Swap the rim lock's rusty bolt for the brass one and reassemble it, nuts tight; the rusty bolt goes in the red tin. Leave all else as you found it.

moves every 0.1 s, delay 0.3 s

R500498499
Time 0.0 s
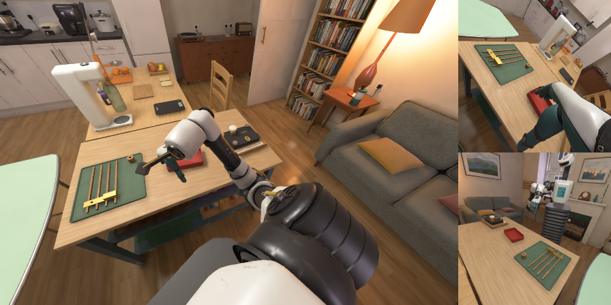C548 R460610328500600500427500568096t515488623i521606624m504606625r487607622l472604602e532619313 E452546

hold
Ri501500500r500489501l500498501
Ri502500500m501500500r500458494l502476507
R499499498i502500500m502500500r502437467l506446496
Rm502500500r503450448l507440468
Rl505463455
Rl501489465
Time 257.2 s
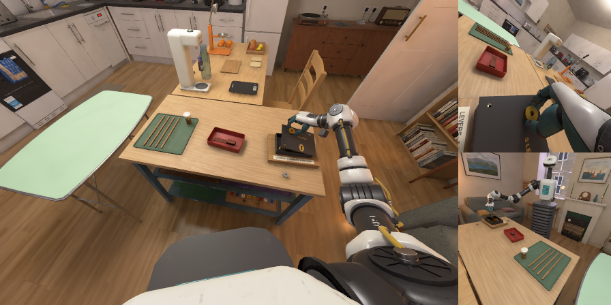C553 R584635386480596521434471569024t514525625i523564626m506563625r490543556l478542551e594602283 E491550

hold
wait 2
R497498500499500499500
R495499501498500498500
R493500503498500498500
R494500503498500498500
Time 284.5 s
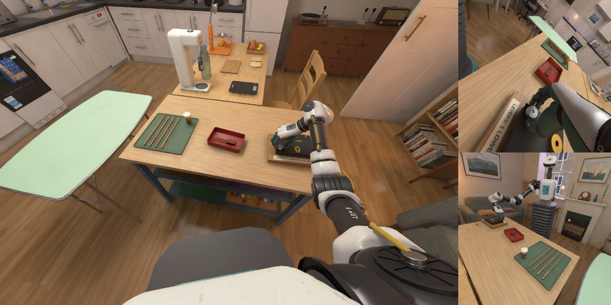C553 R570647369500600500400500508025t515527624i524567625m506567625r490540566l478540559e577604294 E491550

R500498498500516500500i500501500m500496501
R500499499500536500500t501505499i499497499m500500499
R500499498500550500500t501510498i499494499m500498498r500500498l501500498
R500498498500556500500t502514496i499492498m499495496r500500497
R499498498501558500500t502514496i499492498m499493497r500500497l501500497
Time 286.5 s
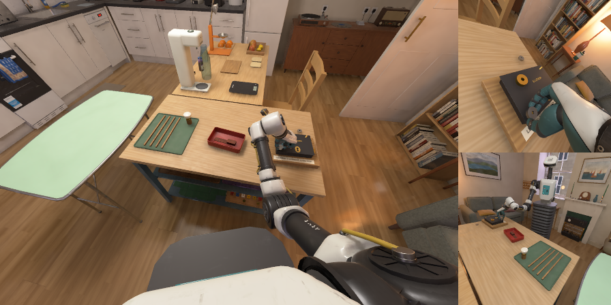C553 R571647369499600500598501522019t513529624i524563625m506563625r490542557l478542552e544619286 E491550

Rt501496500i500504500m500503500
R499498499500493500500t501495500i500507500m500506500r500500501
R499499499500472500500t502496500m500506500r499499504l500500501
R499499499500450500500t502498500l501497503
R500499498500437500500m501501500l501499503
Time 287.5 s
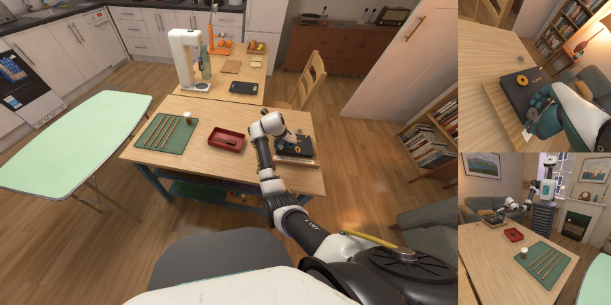C553 R571647369499600500591501542033t514523624i524570625m506571625r490540562l479540555e545621282 E491550

R499498499500438501500l500500501
R499499499500438501500
R499498499500439501500
R499498499500440501500
R500498499499442501500
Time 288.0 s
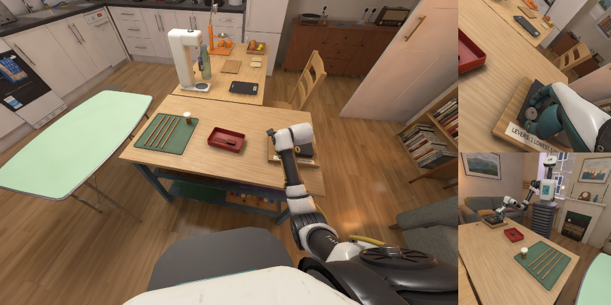C553 R570647370501600500508500600033t515523624i524570625m507570625r490540566l479539559e567625270 E491550

R500498500499442501500
R500497500499442501500t500505500i500495500m500495500
R499497500500443501500
R499497499500444501500i500495500m500495500
R498497498500457500500t500504500i500499500m500495500
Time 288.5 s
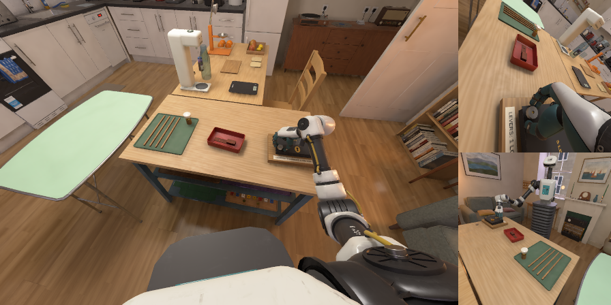C553 R570647369501600500422501562033t515523624i524570625m507570625r490540566l479539559e583614279 E491550

R499496498500477500500t500504500i500501500m500495500
Rt500499500m500494500
Rt500502499i499497499m500499499
Rt501507498i499495499m500497498r500500498l500501499
R500499499500505499500t501513497i499493499m499494497r500500497l501500497
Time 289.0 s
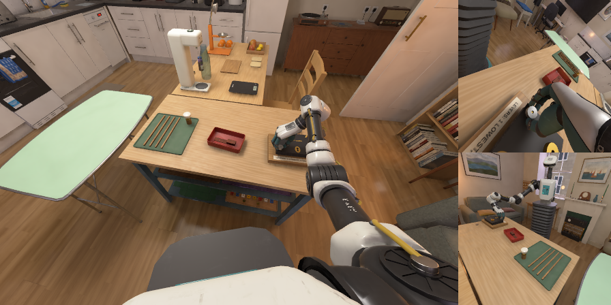C553 R570647369500600500400500493022t515528624i524566626m507563626r490540566l479539559e574601298 E491550

R500498499500522499500t502513497i499493499m499492497l501501497
R500498498500540500500t501511497m500493497r500500497
R500498498501553500500t501508498i499494498m500494498r500500497l501500498
R500498498501557500500t501510497i499493498m500494497l500500498
R499498499501559500500t502512497m500492497r500500497l500500498
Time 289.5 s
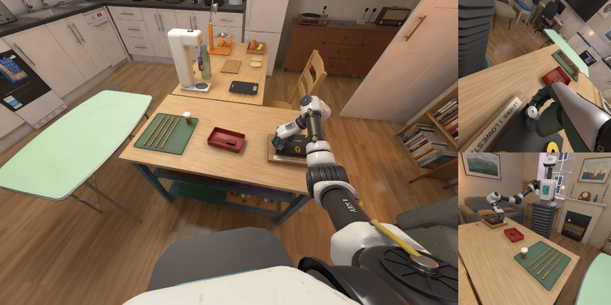C553 R570647369501600500400501500018t515530624i524564626m506562625r490540563l479539557e576602296 E491550

R499498499501558501500i499493498l500500498
R498498499501559500500r500501497l500501498
R499498499501560500500m499493497l500501498
R499498500501561500500
R499498500501562500500r500501499l500501499
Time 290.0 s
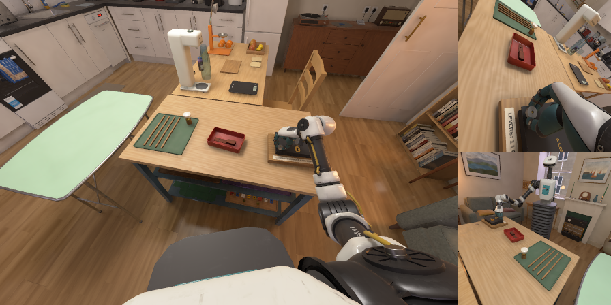C553 R570647369500600500439500579018t514530624i524564625m507562625r490540559l479540554e583616275 E491550

R499498500500562499500
R499498500500563499500
R499498500500565499500t502514496m500495498r499501499
R499498500500567499500
R499498501500567499500
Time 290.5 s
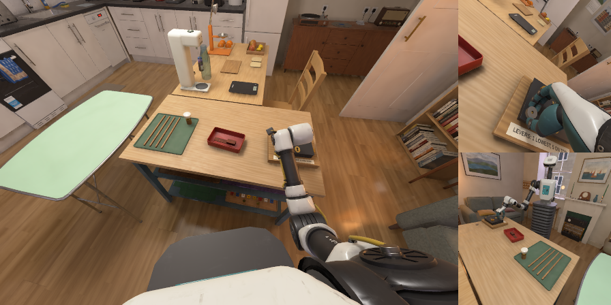C553 R571647369499600500533500594018t514529624i524563625m506561625r490542557l478541551e561626271 E491550

R499498501500568499500
R499498501499567499500
R499497500499552499500t503507498i500497499m500497499
R500497500500530499500t501500500i500501500m500499500
Rt501498500i500502500m500501500
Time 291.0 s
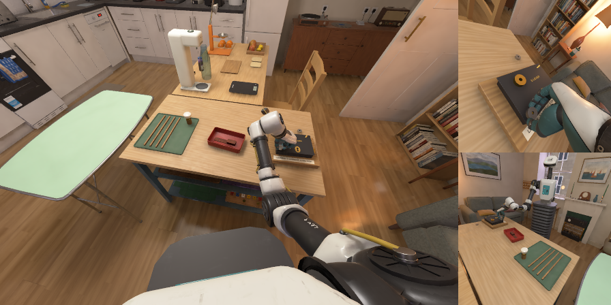C553 R571647369499600501599501515018t512529624i523562625m506562625r490542556l478541551e543618287 E491550

Rt501496500i500504500m500504499
R499498500500487500500t503495500i500506500m500508499r500499502l500499502
R499499500499465500500t503495500m500508500r501497503l500499504
R498499498499445500500t502498500i500503500m500504500r500499506l500499503
R499498498500436500500t501500500r500500504l501499505
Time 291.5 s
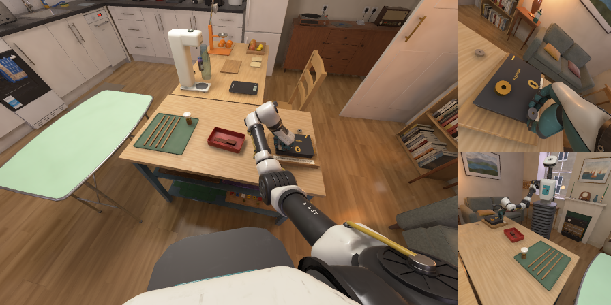C553 R571647369500600501595500468024t512526624i524565625m506564625r490542556l478541551e541609297 E491550

R500497498501433499500i500501500r500500503l501499504
R500498499501432499500r500500502l501499504
R500498499500433499500r500500502l500500502
R499498500500435500500r500500502
R499498500500438500500r500500502
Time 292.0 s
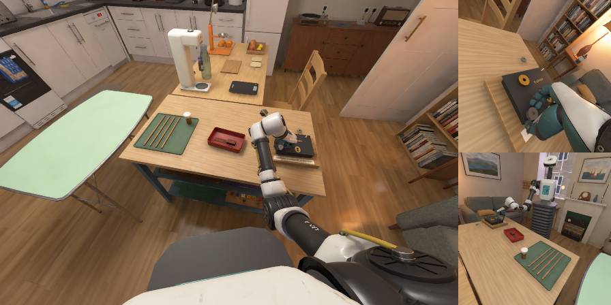C553 R571647369500600500588501547033t514522624i524570625m506571625r490540562l479539557e546622281 E491550

R499498499500439501500
R499498499500439501500r500500501
R499498499500439501500
R499498499500441501500
R500498499499441501500
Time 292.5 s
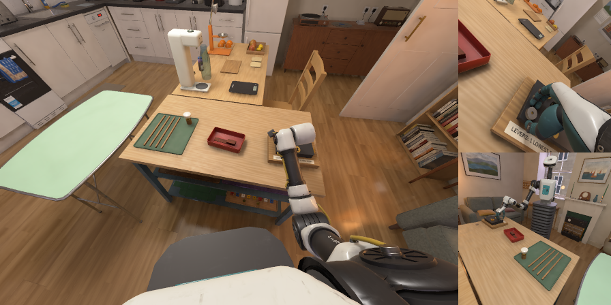C553 R570647370501600500502500600033t515522624i524570625m506571625r490540565l478539559e569625270 E491550

R500497500499441501500
R499497500499442501500t500504500i500497500m500496500
R499497499500444501500
R499497499500447501500t500504500i500496500m500496500
R499497499500463500500t500503500i500496500m500496500
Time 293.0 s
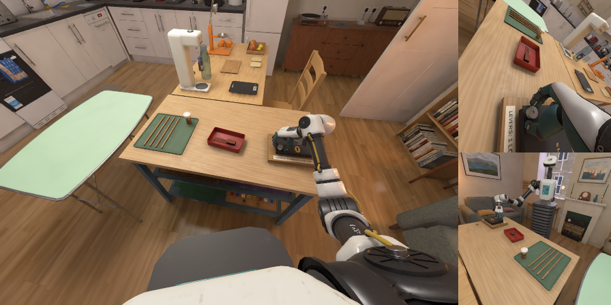C553 R570647369501600500418501557033t515523624i524570625m506571625r490540566l478539559e583613280 E491550

Rt500503500m500496500
R500498497t500503500i500502500m500496500
R500497497500502500500t500504500m500496500
R500498498500518500500t501500500i500499500m501500500
R500499499500537500500t501505499i500495500m500497499r500500499l501500499
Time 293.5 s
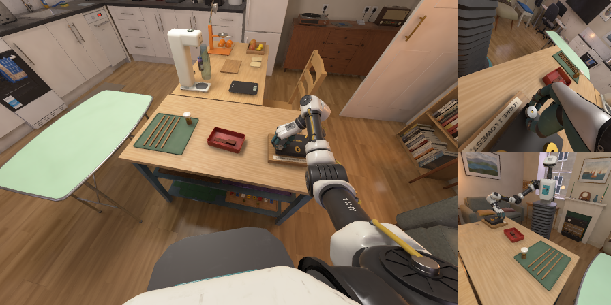C553 R570647369500600500400500492023t515527624i524566625m506565625r490540566l478539559e574601298 E491550

R500499498500551500500t502511497i499493499m500495497r500500497l501500497
R499498498500556500500t502513496i499493498m499493497
R499498498501558500500r500500497l501500497
R498497499501559500500t502512497i499492498m500492497r500500497l500500498
R498497499501560501500l500500498
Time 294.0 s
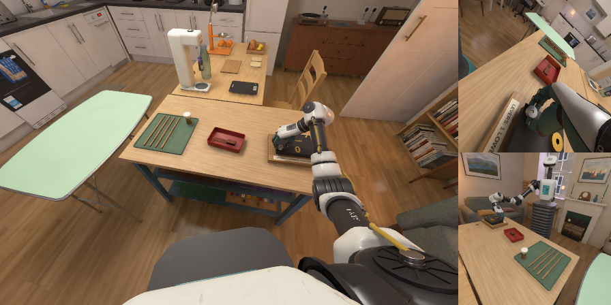C553 R571647369501600500405501530019t514530624i524565625m506563625r490540565l479539558e581608288 E491550

R498497500501560501500r500500497l500500498
R498497500501561500500
R498497500501562499500t503513496i499494498r500501497l500501498
R498497500501562499500
R498497500501564499500
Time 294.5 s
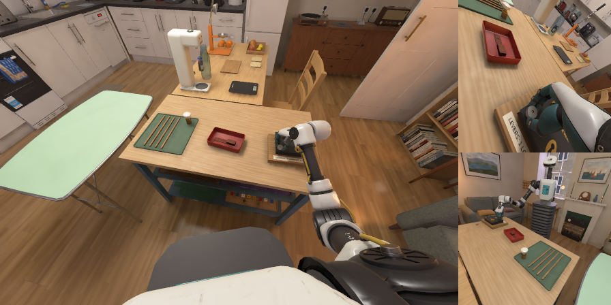C553 R570647369500600499469501595018t514530624i524564625m507562625r490540560l479539554e578621271 E491550

R499497500501565499500m499494498r500501499l500501499
R499497501501567499500
R499497501500568499500
R499497501500568499500t504514496i499495499r499501499l500501499
R499497501500567499500
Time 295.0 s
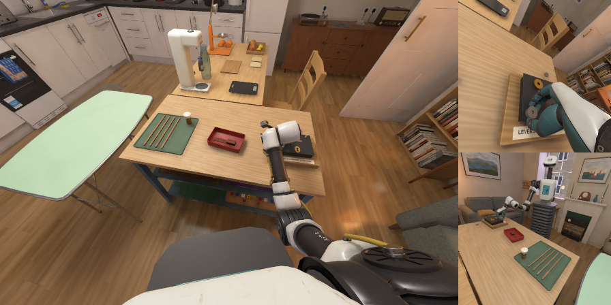C553 R571647369499600500565501576018t514530624i524564625m506562625r490541557l478541552e552625275 E491550

R499496501501557499500t503509498i500497499m500497499r500501500
R500496501501535499500t500501500i500499500m500499500r501500501l500499501
Rt500498500i500501500m500501500r501499501
R500497500t501496500i500504500m500503500r500499500
R500498500500491500500t502495500i500506500m500507500r500499501l501500501
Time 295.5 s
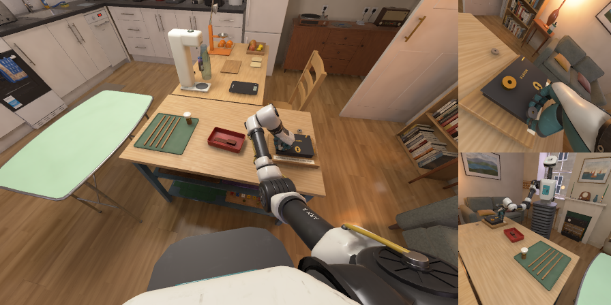C553 R570647369499600500598501479018t513530624i524564625m506562625r490542556l478542551e541611295 E491550

R499498500500470500500t503495500m500508499r500498503l501499504
R499499499500449500500t502497500m500505500r500499506
R499498498500438500500t501500500m501502500l500499502
R500498498500435499500l500500502
R500498498500434499500r499500502
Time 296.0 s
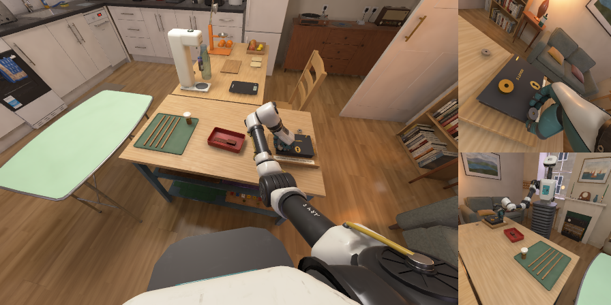C553 R571647369500600500598500482031t514523624i524569625m506569625r491540558l478541553e541611294 E491550

R500499499501433499500i500501500r499500502l500500502
R499498499501435500500r500500502l500500502
R499498499500436500500r500500502
R499498499500438500500
R499498500500438501500l500499501
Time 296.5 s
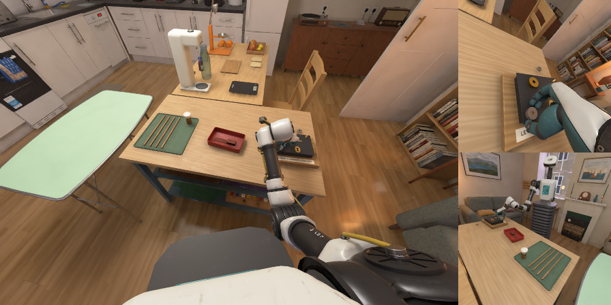C553 R571647369500600500564500577032t515523624i524570625m507571625r490540564l478540557e552625275 E491550

R499498499500440501500
R499498499499440501500l501499501
R500498499499440501500
R500497500499440501500
R500497500500441501500t500504500i500496500m500495500
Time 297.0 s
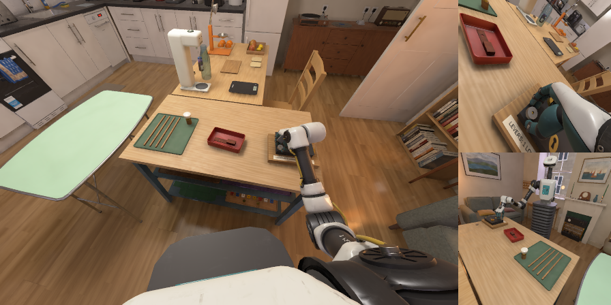C553 R570647370501600500467500594033t515523624i524571625m507571625r490540566l478539559e577621271 E491550

R499497499499444501500
R499497499499449501500t500504500i500496500m500495500
R498497499500466501500t500504500i500496500m500495500
R499497498500484500500i500496500m500495500
Rt500499500i500501500m500495500
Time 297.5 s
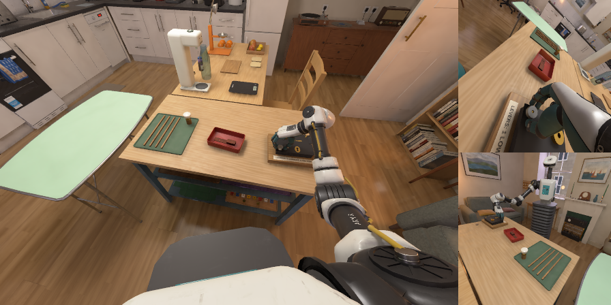C553 R570647369501600500404501527027t515526624i524568625m507567625r490540566l479539560e580608289 E491550

R500498498t500501500i500499500m500499500
Rt501507498i499496499m500497498r500500498l500500499
Rt501512497i499493498m499495497r500500497l500500497
R500498499500511500500t501514496i499493498m499493497l501500497
R500498499500530500500t501510498m500494498r500500497
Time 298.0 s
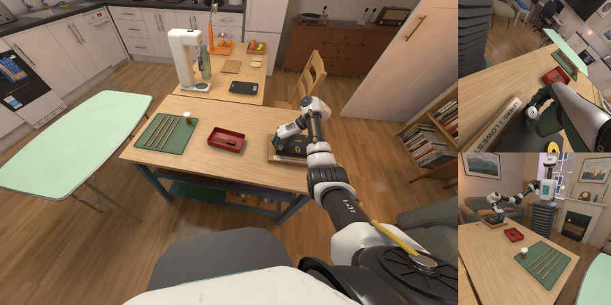C553 R570647369500600500400500496022t515528624i524566626m507563626r490540566l479539560e575602297 E491550

R500498498501547500500t501508498i499495499m500496499r500500497l501501497
R500498498501555500500t501508498
R499498498501559500500t502511497i499493498m500495498r500500497l500500498
R499498499500560500500t502512497i499492498m500494498r500501497l500500498
R498498499501560500500l500500498
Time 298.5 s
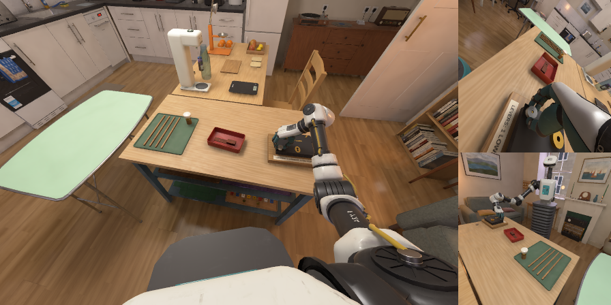C553 R570647369501600500407501537019t514530624i524565625m506562625r490540561l479539555e580608288 E491550

R498498500501559500500r500501498l500501498
R499498499501560500500
R499498500501561500500r500501498l500501499
R499498500500562500500
R499498500500563499500
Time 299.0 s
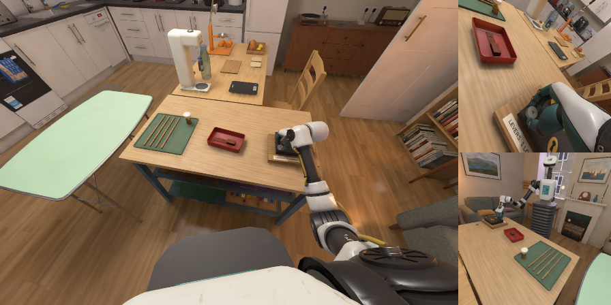C553 R570647369500600500478500597018t514530624i524564625m506562625r490541558l479540552e578621271 E491550

R499498500500564499500t504513496i499494498r499501499l500501499
R499498500500566499500
R499498500500566499500
R499498501500566499500
R499498501499566499500
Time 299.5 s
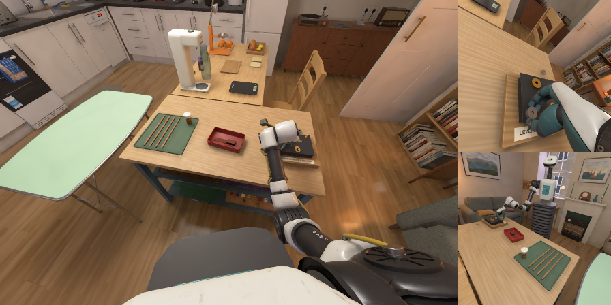C553 R571647369499600500572501570018t514529624i524563625m506561625r490542556l478541551e553625275 E491550

R499497501499555499500
R499497500500533499500
hold
R500497500t506514497r500501500
hold
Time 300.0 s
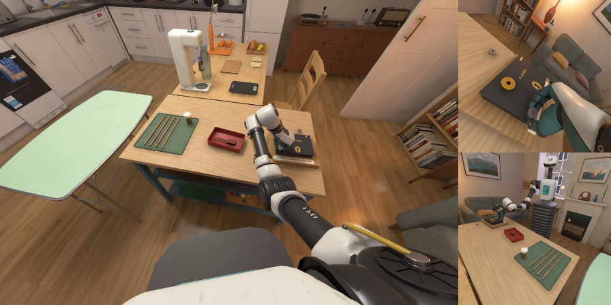C553 R571647369500600500598500478018t513529624i524563625m506561625r490542556l478542551e542612294 E491550

hold
Rt503508498i499497499m500497499
R500497501500500500500t500501500i500499500m500499500
Rt500498500i500502500m500502500
R500497500500496500500t500496500i500504500m500504500
R499498500500476500500t501495500i500506500m500508500r500499502l500499501
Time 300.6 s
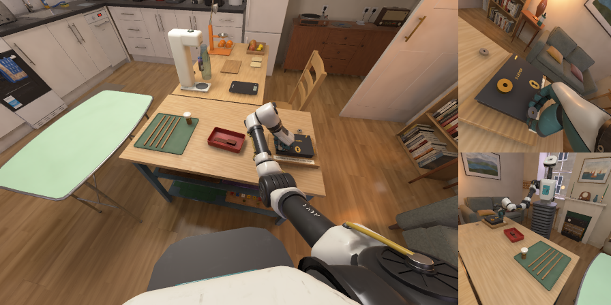C553 R571647369500600500596500473019t513529624i524564625m506562625r490543556l478542551e541610296 E491550

R499498499500453500500t502495500m500508500r500498503l500498504
R499499498500438500500t502498500m500505500r500498507l500499503
R500497498500433499500m500501500l501499505
R500498499500433499500r500500503
R499498499500433499500r500500502l500500503
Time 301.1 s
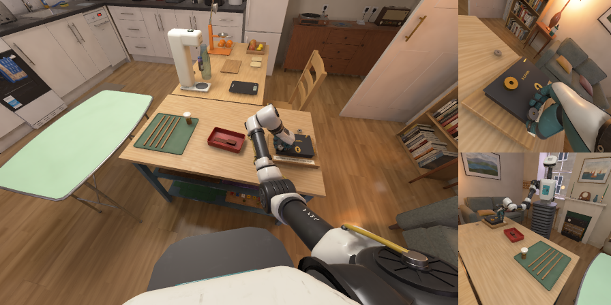C553 R571647369500600500600500491029t513524624i524569625m506568625r490542557l478541551e542615290 E491550

R499498499501436500500r500500502l500500502
R499498499501438500500r500500502
R499498499500439501500r500500502l501500501
R499498499499439501500l501500501
R499498500499440501500
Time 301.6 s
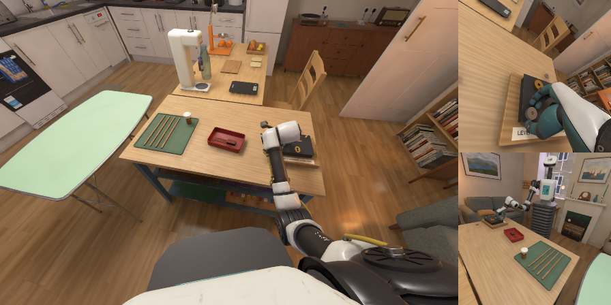C553 R571647369501600500546500589033t514523624i524570625m506571625r490540564l478540558e557626272 E491550

R499498500500440501500l500499501
R499498500500440501500
R500498499500440501500
R500497499499440501500t501505500i500496500m500495500
R500497499499443501500
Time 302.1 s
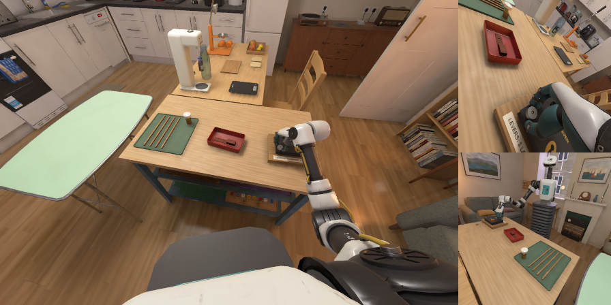C553 R570647370501600500450501587033t514523624i524570625m506571625r490540566l479539559e580619273 E491550

R499497499499445501500t500505500i500496500m500495500
R498497499500460501500t500504500m500495500
R498497498500479500500t500504500i499501500m500495500
Rt500501500i499499500m500499500
Rt500506498i499497499m500498498r500500499l501501499
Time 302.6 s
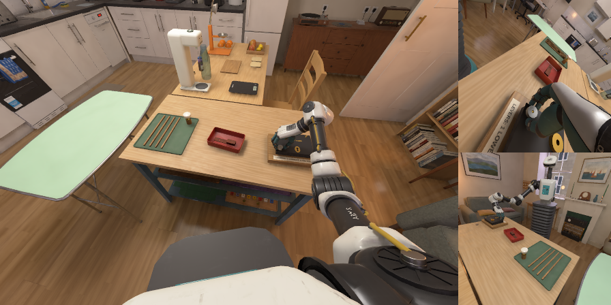C553 R570647369500600500400500510024t515528624i524567625m506566625r490540566l478539560e577605294 E491550

Rt500512496i499494498m500495497r500500497l501500497
R499498499t501516495i499493498m500492496l501500497
Rt501514496r500500497l501500497
Rt500509497i500496499m500495498r500500497l501500497
hold
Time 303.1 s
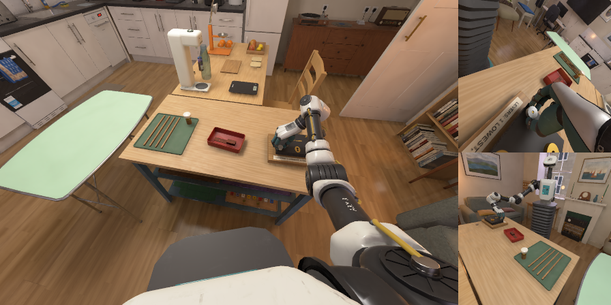C553 R570647369500600500400500491021t515529624i523565625m506564625r490540565l479539559e574601299 E491550

R499497499501506500500r500500497l500500498
R500498499501523500500l500500498
R500498499501540500500r500501497
R500497498500550500500t500510498l500501498
R499497499500553500500r500501498
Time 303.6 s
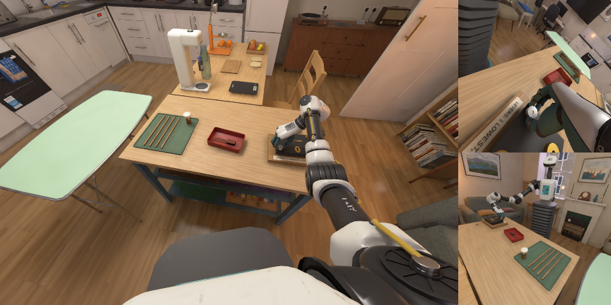C553 R570647369500600500400500493020t516529624i524564625m506564625r490540560l479539554e574601298 E491550

R499497499500553500500t501510498m500494498r500501498
R499498499501553500500l500501499
R498498499501552501500t502510497r499501499
R498497500501547501500m500495498r499502499l500501500
R499497500500530500500t502511497i499495499m500495498l500501500
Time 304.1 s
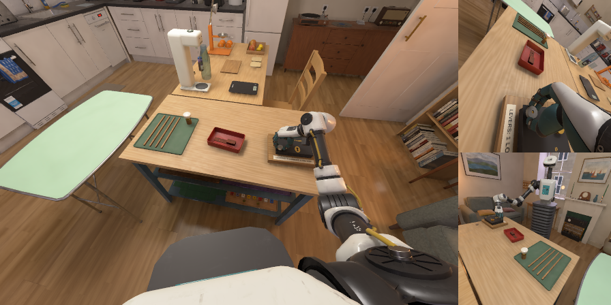C553 R570647369501600500423501564019t514530624i524565625m506564625r490541557l479540552e583614279 E491550

R499497500500512500500t502513496m500494498
Rt503515495i499494498m500493497
Rt503516495
hold
hold
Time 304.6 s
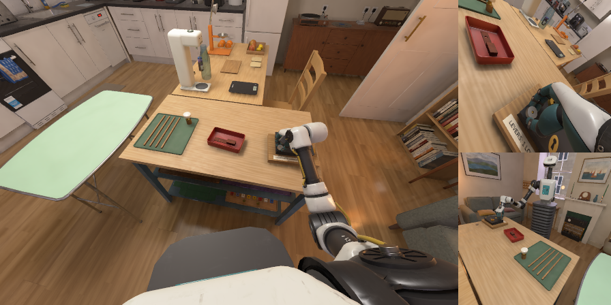C553 R570647369500600500474500597019t515529624i524564625m506563625r490543556l478542551e577622270 E491550

R499497500500511500500
R499497500500523500500
R498497500500530500500
R498497500500529499500
R498497500500520499500
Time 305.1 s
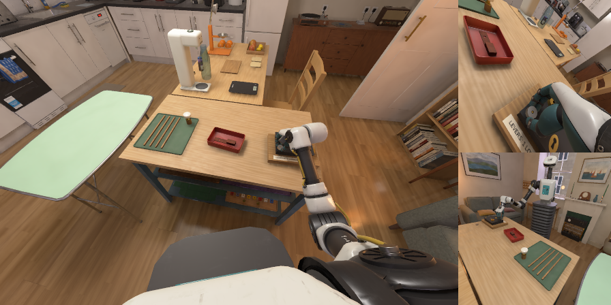C553 R570647369500600500478499597019t515530624i524564624m506562624r490543556l478542551e576622270 E491550

hold
R499497500499502500500
hold
hold
R499497501500511500500
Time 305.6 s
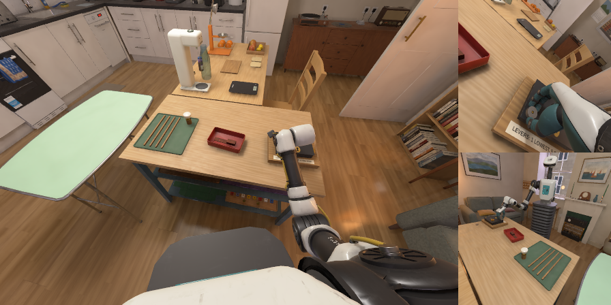C553 R570647369501600501515499599018t515530624i524564624m506562624r490543556l478542551e566626269 E491550

R499497501500523500500
R499497500500531500500
R499497501500529500500
R499497501500520500500
hold
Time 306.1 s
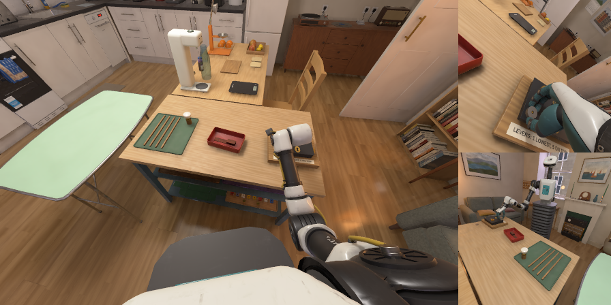C553 R570647369500600501528499596018t515530624i524564624m506562624r490543556l478542551e562626270 E491550

hold
hold
Rt505516495i498495499m500495498
hold
hold
